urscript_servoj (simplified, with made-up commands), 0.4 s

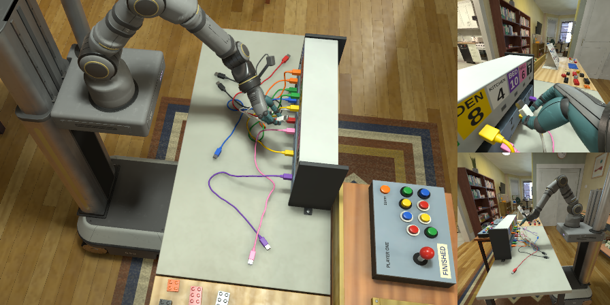R joints -3 30 7 115 87 -46 12, 544 -44 179, 69 -1 -72, -1 -100 0, 3, tips 14 28 104, 13 51 105, 5 38 53. Torso joints 583. Base. Camera 491 -824 1262, -6 51 -86, 99 12 0
servoj([-0.0557, 0.5214, 0.1283, 2.0122, 1.5139, -0.8113, 0.2117])
rq_move(244)
set_thumb([0.014, 0.028, 0.104])
set_index([0.013, 0.051, 0.105])
set_middle([0.005, 0.038, 0.053])
set_torso([0.583])
set_base([0.000, 0.000, 0.0000])

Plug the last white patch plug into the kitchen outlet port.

servoj([-0.0501, 0.5559, 0.1245, 1.9570, 1.5128, -0.7971, 0.1818])
rq_move(255)
set_thumb([0.013, 0.034, 0.103])
set_index([0.014, 0.045, 0.104])
